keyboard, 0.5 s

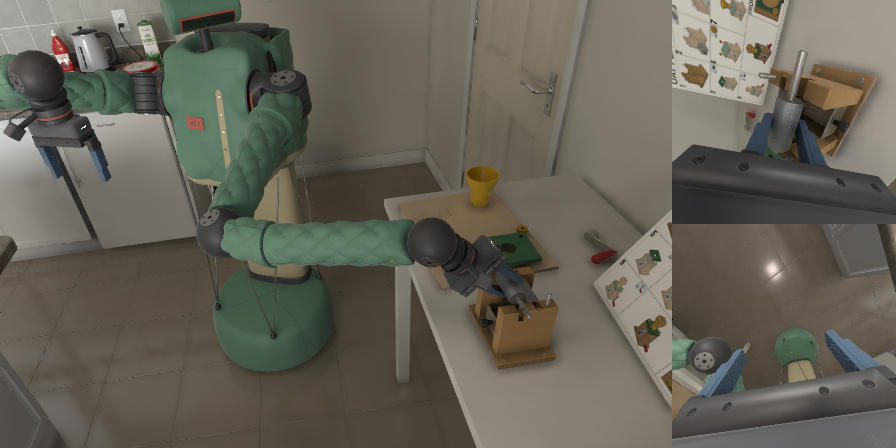R -574 463 885, 0 100 0, -97 0 25, 110. L 286 677 702, 75 65 10, -64 76 -8, 33. Base. Camera 824, -5 58 81, 100 8 0

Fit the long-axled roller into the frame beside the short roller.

L> f9 w1 e1 l1 x13
